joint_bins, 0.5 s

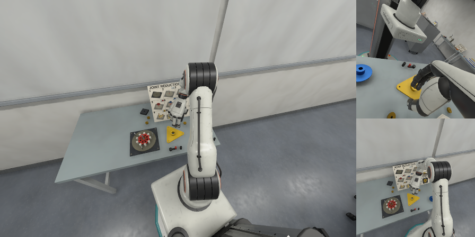R joints 25 38 94 -131 -100 52, 493 -147 88, 0 2 -100, -58 82 1, 37, tips 21 37 177, 33 95 178, 9 95 178, -14 57 94, -31 55 85. Torso joints 542. Camera 10 120 804, 56 -30 -77, -47 -88 0

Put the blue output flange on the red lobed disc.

146 159 90 94 105 82 62 128 131 128 128 128 128 128 128 128 127 128 128 128 128 128 128
